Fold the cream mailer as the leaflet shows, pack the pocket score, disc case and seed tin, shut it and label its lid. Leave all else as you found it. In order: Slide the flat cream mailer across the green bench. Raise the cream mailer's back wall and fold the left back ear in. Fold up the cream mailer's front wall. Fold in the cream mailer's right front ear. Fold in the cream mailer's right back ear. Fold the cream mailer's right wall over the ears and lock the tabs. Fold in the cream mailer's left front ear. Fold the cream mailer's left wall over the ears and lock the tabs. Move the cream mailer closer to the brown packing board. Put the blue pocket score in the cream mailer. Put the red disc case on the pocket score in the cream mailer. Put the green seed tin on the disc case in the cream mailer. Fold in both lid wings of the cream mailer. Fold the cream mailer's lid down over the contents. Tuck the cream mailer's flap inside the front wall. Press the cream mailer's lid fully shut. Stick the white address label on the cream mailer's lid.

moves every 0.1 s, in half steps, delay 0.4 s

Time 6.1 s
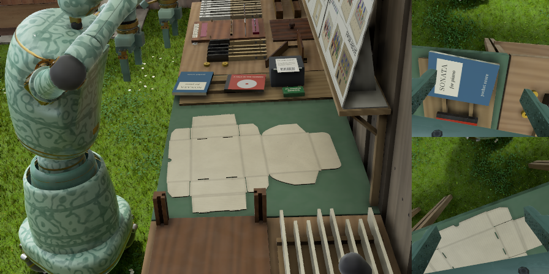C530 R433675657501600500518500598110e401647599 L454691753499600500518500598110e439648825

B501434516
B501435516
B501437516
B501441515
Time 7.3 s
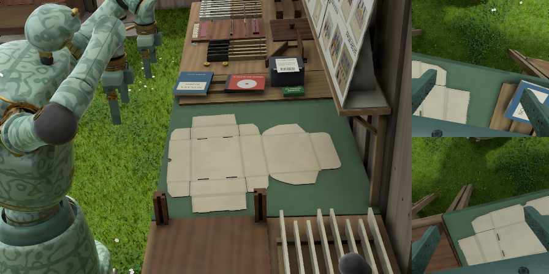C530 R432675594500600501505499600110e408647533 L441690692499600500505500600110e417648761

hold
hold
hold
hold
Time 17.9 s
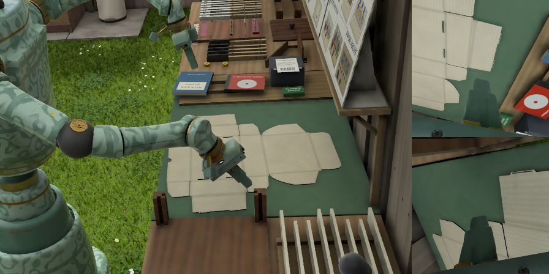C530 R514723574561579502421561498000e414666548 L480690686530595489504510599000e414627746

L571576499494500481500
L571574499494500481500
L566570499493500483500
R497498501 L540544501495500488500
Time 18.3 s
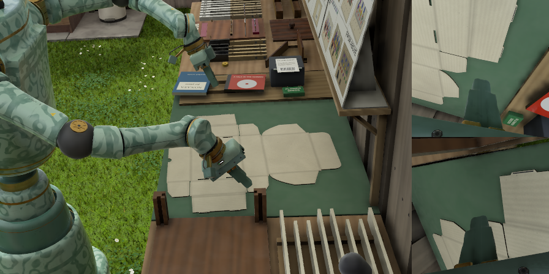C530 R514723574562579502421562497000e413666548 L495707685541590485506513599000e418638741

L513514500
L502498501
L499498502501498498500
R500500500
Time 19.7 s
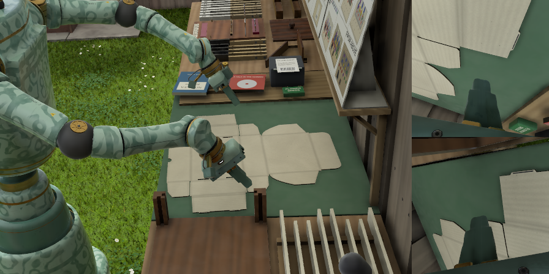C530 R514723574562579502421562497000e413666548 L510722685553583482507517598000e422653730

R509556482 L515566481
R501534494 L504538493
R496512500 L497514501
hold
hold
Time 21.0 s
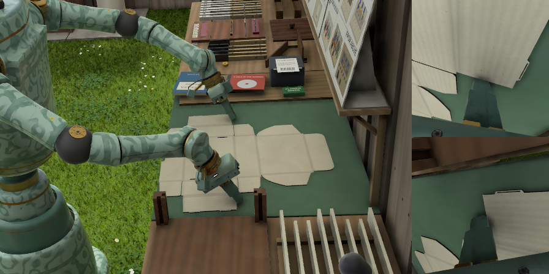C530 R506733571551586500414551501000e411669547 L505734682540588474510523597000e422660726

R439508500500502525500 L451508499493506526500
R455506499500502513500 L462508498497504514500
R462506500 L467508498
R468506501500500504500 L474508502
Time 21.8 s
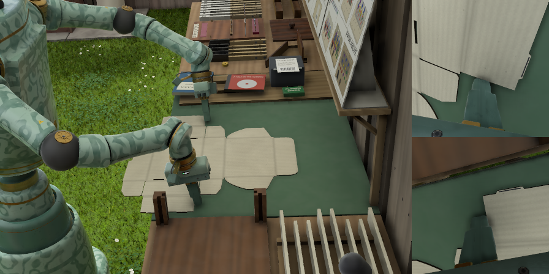C530 R479734571519598499402519506000e406666536 L484734681507592461509538592000e419660734

R497488510 L500500500495500502500
R495472527 L503494499489502503500
R480470555 L505486498487502502500
R457484577499500502540 L505480498486500501500
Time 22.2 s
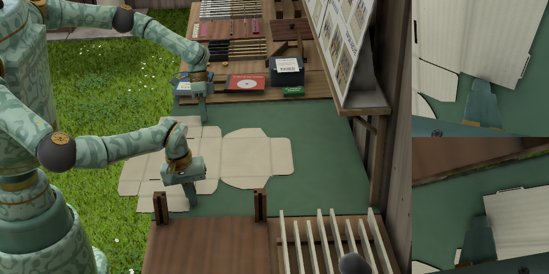C530 R477734571519598499402519506000e405666535 L482734682506592461509538592000e418660735

R447498587501500507540 L503478499486500501500
R446504589502500513540 L503476499486500504500
R446506589501500516536 L502480496486500504500
R447504587501500516500 L502484496487502502500
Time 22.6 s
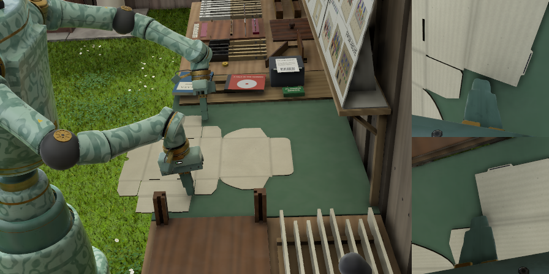C530 R474730579518598499402518506003e407665536 L483732681504589454509545589000e418661735

R446504589501500516500 L501486498487502502500
R450506582501500514500 L501486498486500501500
R468518551502500510500 L499486497485500503500
R489526517502500501500 L498486499486500504500
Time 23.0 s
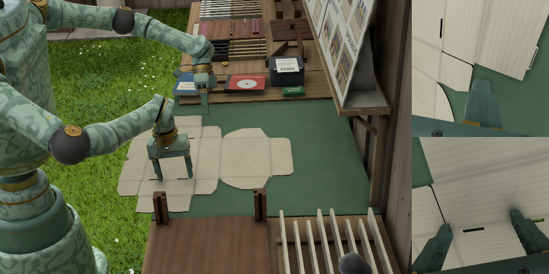C530 R461731601507600499400507506076e412667545 L484728681502583444508555583000e417661735

R497518501501500485500 L500484496487502502500
R498506499498500470500 L500482496487502502500
R498506499497500462500 L500482496487500502500
R498506499498500461500 L501484498486500504500
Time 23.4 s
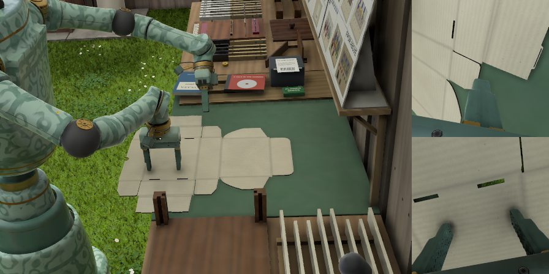C530 R454733613500600500400500506076e414668552 L484725681500577437507563577000e417662735

R499506497497500462500 L501484498486500504500
R499506497497498462500 L502484496486500501500
R498506499497498462500 L502484496486500501500
R498506499497500462500e484520492 L502484496486502504500e499514488
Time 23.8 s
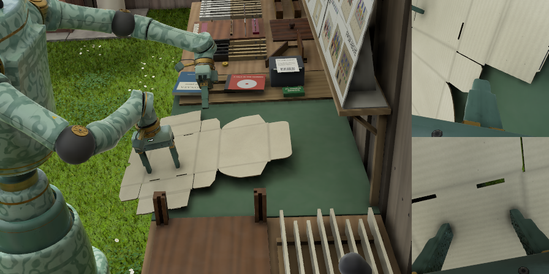C530 R454733613523597499403523506076e412670549 L484721680498571430506570571000e417663735

R498506499497500462500 L502482496486502504500e500514487
R500504500497500467500 L501486498487500502500e500510491
R501504498498500478500 L501490498493500501500e500504496
hold
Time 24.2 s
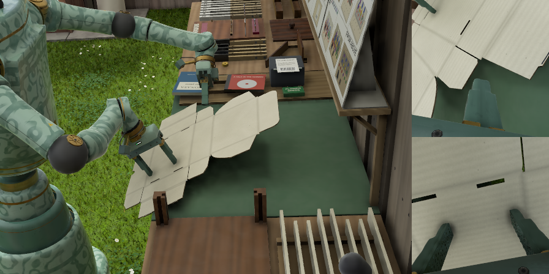C530 R453732613551586497414551505076e408674545 L484717679497563422505578563000e417664734

hold
hold
hold
hold
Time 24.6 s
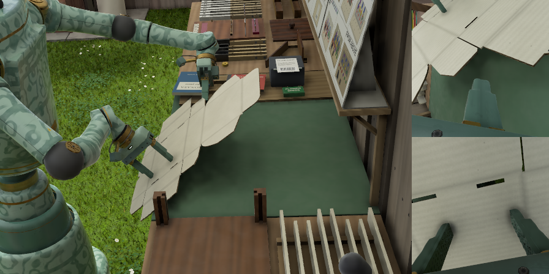C530 R453732613567574496426567505076e405678544 L484715679495557418504582557000e417666732

L500502500
L502502501
hold
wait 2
R505508498 L490494459504500502500e493510505
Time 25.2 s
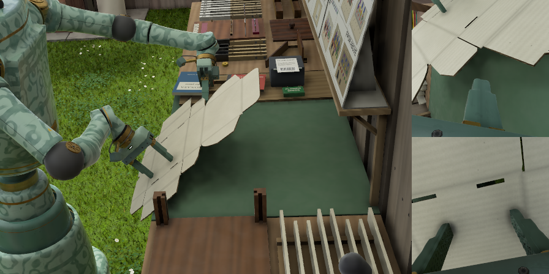C530 R453732613567574496426567505076e404678544 L484715679495557418504582557000e417667732

L480482426509500500500
R508510497 L464460440514500499500
L450440467519500499500
L449442460526500498500
L462458444532500499500
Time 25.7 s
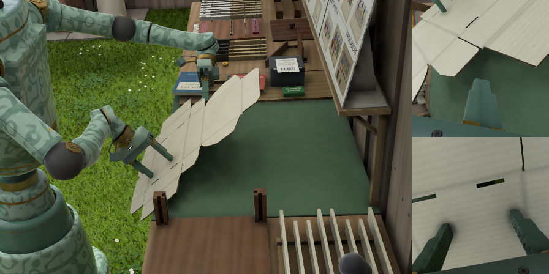C530 R453732613567574496426567505076e405678544 L483715676495558419504581558000e416667732

L480478426537500499500
L496498418537500499500
L511516424537500503500
L524528438535502507500
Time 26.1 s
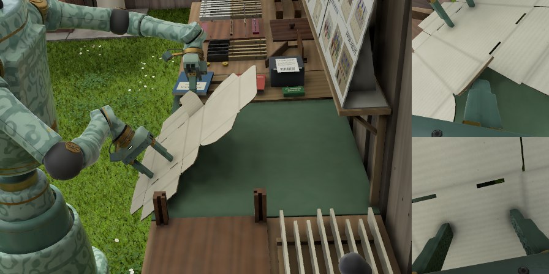C530 R453732613567574496426567505076e404678544 L474704665496570428505572570000e414662741

L529532459535502512500
L527532478532502512500
L518520491520500509500
L504504500509500505500
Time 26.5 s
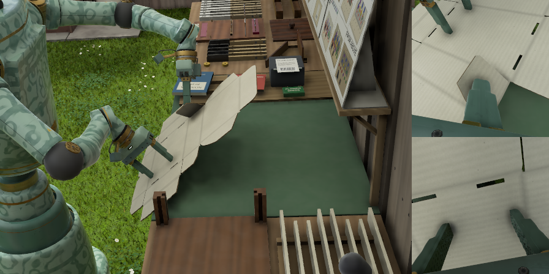C530 R453732613567574496426567505076e405678544 L471703648496587450505550587000e423653728

L480478508510502507500
L458454512519504515500
L449442516524506519500
L450446521525506520540
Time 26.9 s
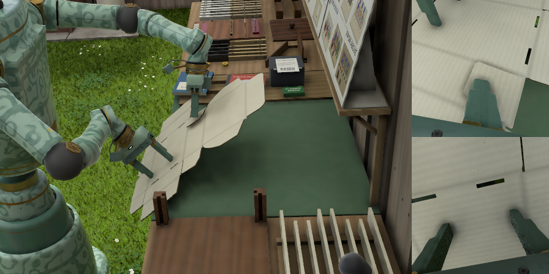C530 R453732613566575496426567505076e405678544 L476709642488595471503530595000e429650706

L465460540525506520540
L484480557523506521540
L500514552517504516520
L509544534511502510500
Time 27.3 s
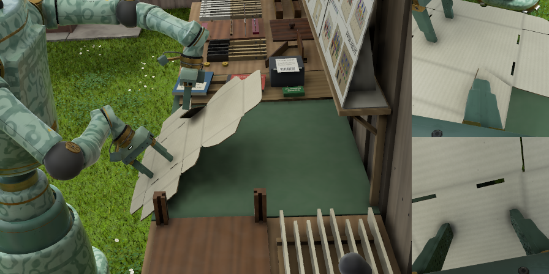C530 R453732613567574496426567505076e405678544 L468700644479596483503518598000e430643706

L517564516506502506500
L518566505
L512544499
L504516500
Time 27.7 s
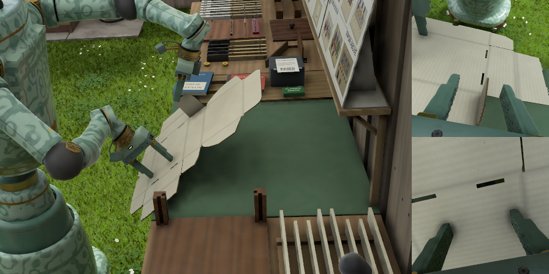C530 R453732613567574496426567505076e405678544 L464696654467594500506502600054e430639704

hold
hold
hold
hold
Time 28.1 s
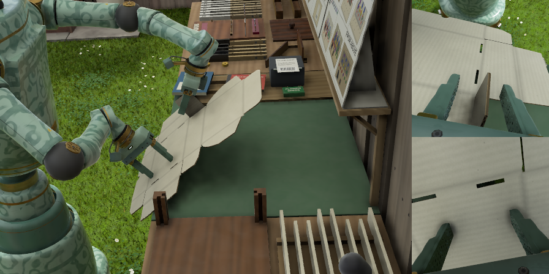C530 R453732613567574496426567505076e405678544 L466708656464593502507500600054e430646698

hold
L504500500
hold
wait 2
R504506497 L502502501500500500460
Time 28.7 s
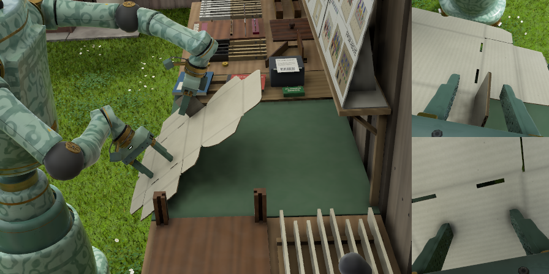C530 R453732613567574496426567505076e405678544 L466709656465594502507500600054e430646699

R501504498 L502502501500500500460
L500500500500500500467
R499500497500500500460 L500502500499500497500
R481482492511502501460 L504512500499500486500
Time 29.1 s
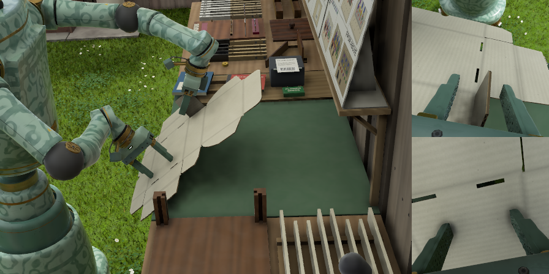C530 R453732613567574496426567505076e405678544 L467708656465594502507500600048e430646698

R461462484522504500460 L507524499498500470500
R456468468529504502460 L505530498497500462500
R465484450530504502467 L504534500498500461500
R470494437530504502500 L509538500498500461500
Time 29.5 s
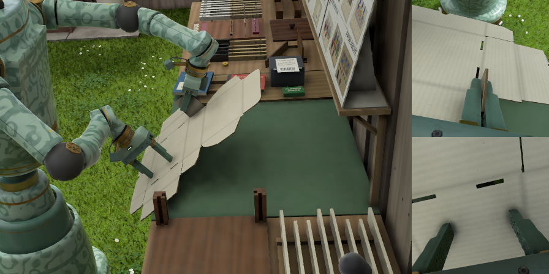C530 R452732612567575497426567506058e404679544 L467709656467594502507500600002e430646699

R467496433530504502500 L509540500496500460500e491510543
R466494432530504502500 L504540500496500460500e491510538
R466494432530506502500 L502540501498500461500e489520533
R468498436530506502500 L502542501498500461500
